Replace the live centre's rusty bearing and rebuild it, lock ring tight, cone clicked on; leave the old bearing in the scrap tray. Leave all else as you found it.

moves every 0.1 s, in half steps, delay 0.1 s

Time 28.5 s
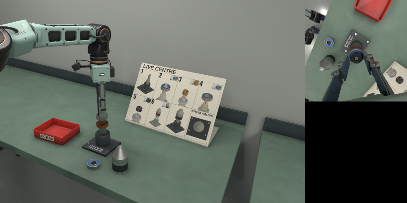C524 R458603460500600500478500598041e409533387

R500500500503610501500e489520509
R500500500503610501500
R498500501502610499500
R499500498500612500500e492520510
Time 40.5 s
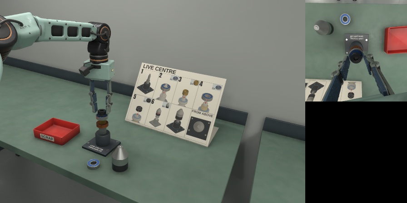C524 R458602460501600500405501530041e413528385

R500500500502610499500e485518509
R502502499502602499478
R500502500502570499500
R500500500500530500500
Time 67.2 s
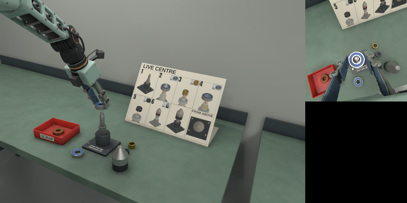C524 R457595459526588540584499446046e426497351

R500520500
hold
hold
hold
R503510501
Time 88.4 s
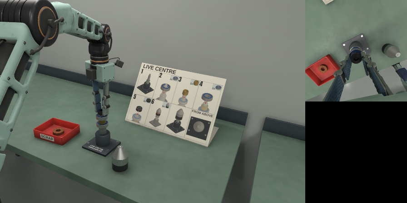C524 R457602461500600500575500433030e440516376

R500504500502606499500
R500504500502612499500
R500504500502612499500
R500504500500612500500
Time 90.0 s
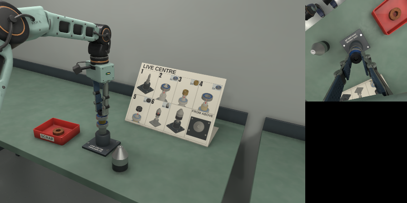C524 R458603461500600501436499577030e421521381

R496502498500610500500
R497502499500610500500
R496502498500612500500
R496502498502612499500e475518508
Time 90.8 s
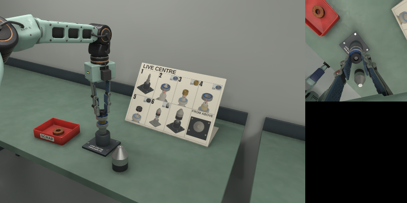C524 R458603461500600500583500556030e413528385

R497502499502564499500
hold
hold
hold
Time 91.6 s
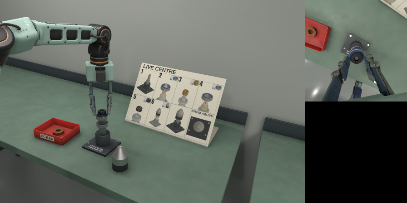C524 R457603461500600500595500531041e411530386

R503498501500392500500
R502498499498390501500e515486494
R500500500498390501500
R500500500498390501500
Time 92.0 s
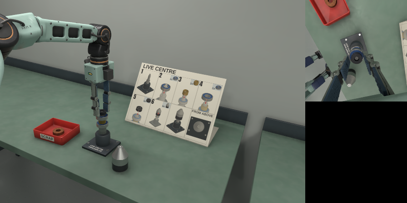C524 R457603460500600500544500590041e414527384

R503500501500390500500
R500498500500390500500
R498500501500390500500e515488494
R500500500500390500500
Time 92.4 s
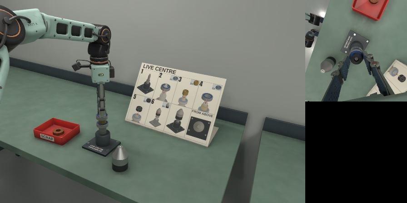C524 R457603461500600500464500593041e418523382

R500502500498390501500
R500500500497390499500
R502500499499390498500
R500500500500390500500e519490493
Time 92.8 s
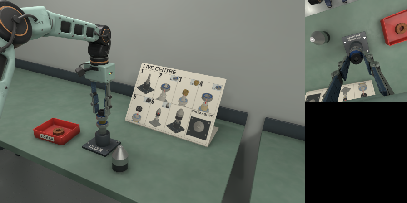C524 R457603461500600500407500536041e423520381

R500498500498390501500
R500500500498390501500
R500500500498390501500
R500500500500390500500e519494496
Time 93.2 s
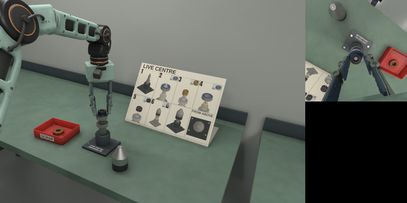C524 R457603460500600500411500455041e427518379

R501500502500390500500
R500500500498390501500
R500500500498390501500
R500500500500390500500
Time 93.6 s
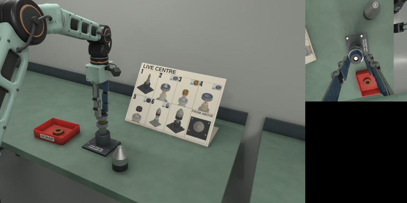C524 R457603461500600500473500404041e432517378

R500500500500390500500e515494494
R500500500500390500500
R500502500500390500500
R502500499500396500478
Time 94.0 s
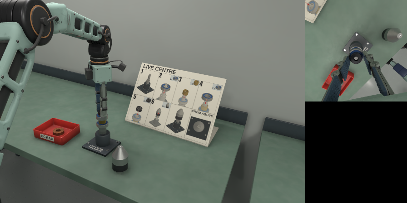C524 R457603461500600500553500415041e436516377

R500500500500430500500
R500500500500468500500
R500500500500500500500
R500500500500526500500
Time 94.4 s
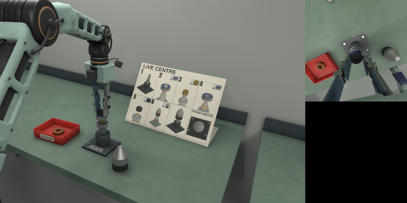C524 R457603461500600501584500445031e440516376

R500500500500562500500
R500500500500594500500e476504507
R500500500500608500500
R500500500500610500500
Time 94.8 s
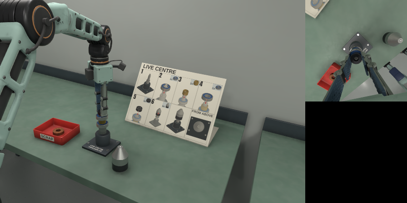C524 R457603461500600500544500410031e437516377

R500500500500612500500
R499500498502610499500
R499500498502610499500e473504505
R499500498502610499500
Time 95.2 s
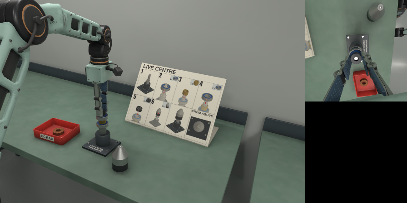C524 R457603461500600500464500407031e433517378

R499500498502610499500
R499500498502610499500
R499500498502612499500
R499500498500610500500e474508506
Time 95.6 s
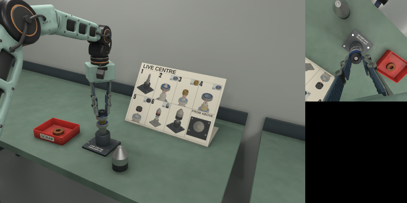C524 R457603461500600500407500464031e428518379

R499500498500610500500
R499500498499610498500
R499498498500612500500
R499498498502612499500
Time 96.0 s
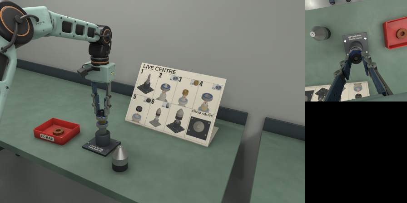C524 R458604461500600500411500545031e424520381

R498498497501610497500e472514507
R497498499500610500500
R497498499500612500500
R496498498500610500500
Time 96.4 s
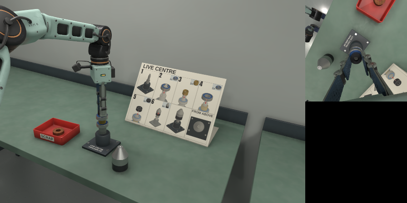C524 R458604461500600500473500596031e419523382

R496498498502610499500e477514509
R496498498502612499500
R497498499502610499500
R497498499502610499500
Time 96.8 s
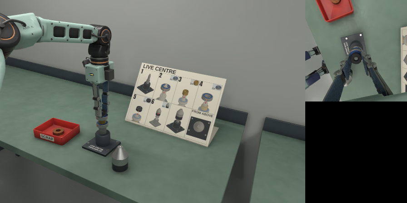C524 R458604461500600500554500584031e415526384

R497498499502610499500e479518508
R497498499502602499500
R497498499502564499500
R497498499502524499500
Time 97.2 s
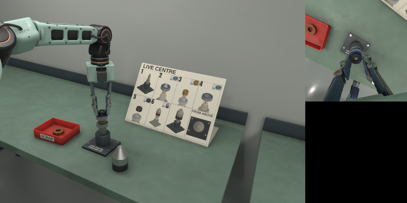C524 R458604461500600500597500524031e411530386

hold
hold
R497498499500494500510
R497498499500480500500
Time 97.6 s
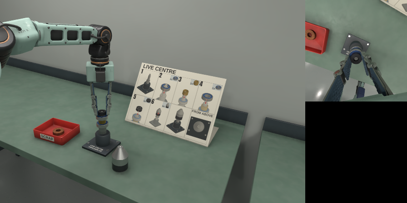C524 R458604461500600500598500520031e411530386

R499500498499444498500
R502500499499410498500e508488493
R503500501500392500500
R500500500500388500500
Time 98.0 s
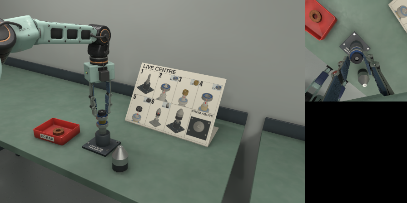C524 R457603461500600500577500564041e412529385

R500500500498390501500
R500500500498390501500e518488494
R503500501500390500500
R500500500500388500500
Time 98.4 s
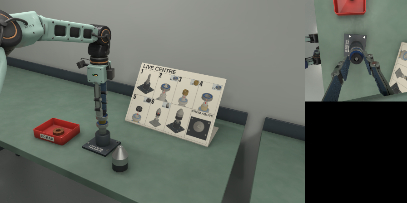C524 R457604461500600500505500600041e416525383

R500500500498388501500
R500500500498390501500e518490494
R500500500500390500500
R500498500500390500500
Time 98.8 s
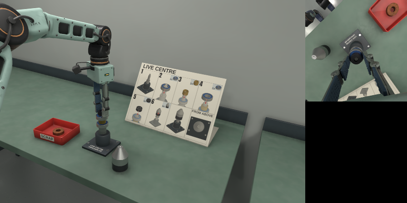C524 R457604461500600500429500570041e420522382

R502498499497390499500
R500500500497390499500
R498500501500390500500e518492494
R500500500500390500500
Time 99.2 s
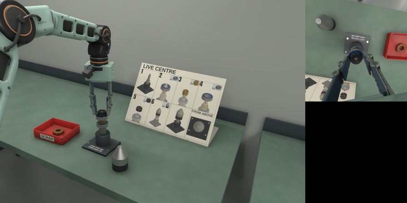C524 R457603461500600500400500495041e425519380

R500502500498390501500
R500500500498390501500
R502500499498390501500
R500500500500390500500e518494494
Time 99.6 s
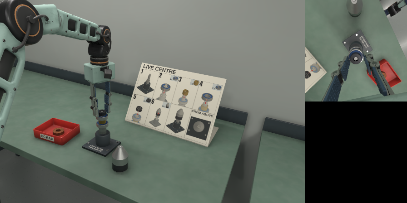C524 R457604461500600500437500423041e430518379

R501500502500390500500
R500500500498390501500
R502500499498392501500
R500500500500390500500
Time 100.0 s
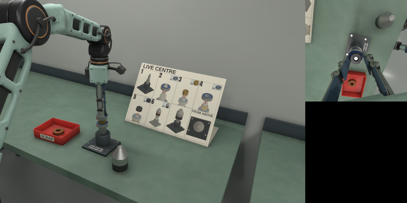C524 R457604461500600500514500401041e435517378

R500500500500388500500e516494495
R500500500500396500478
R500502500500430500500
R500500500500470500500
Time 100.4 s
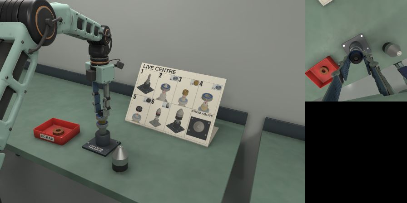C524 R457604461500600500580500440035e439516376

R500500500500500500500
R500500500500526500500
R500500500500562500500
R500500500500594500500
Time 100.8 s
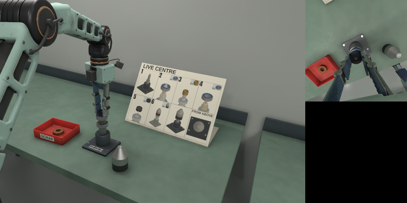C524 R457604461500600500575500434031e439516376

R500500500500608500500
R500500500502610499500e474504504
R500500500502610499500
R499498498502610499500
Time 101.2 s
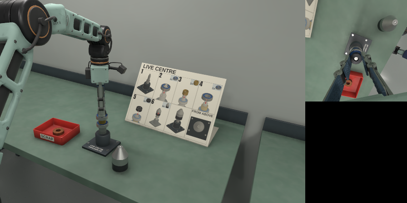C524 R457604461500600500504500400031e435517378

R499498498502612499500
R499498498502610499500e473504505
R499498498502610499500
R499498498502610499500
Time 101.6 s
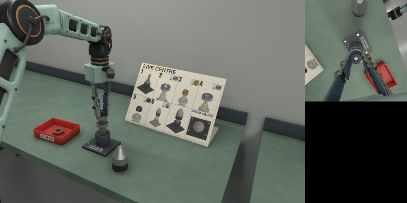C524 R457604461500600500429500430031e430518379

R499498498502610499500
R499498498501612497500
R499498498499610498500e472510507
R499498498500610500500
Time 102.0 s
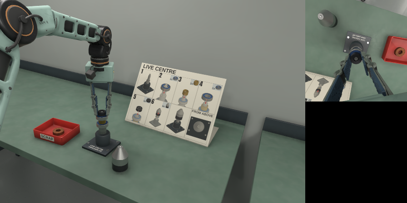C524 R457604461500600501400500506031e426519380

R499498498500610500500
R499498498502610499500
R499498498502610499500e474514506
R497498499500610500500
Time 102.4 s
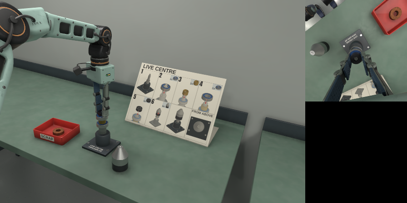C524 R458604461500600501437499578031e421521381

R497498499500610500500
R497498499500610500500
R497498499502610499500
R496498498502610499500e476514507
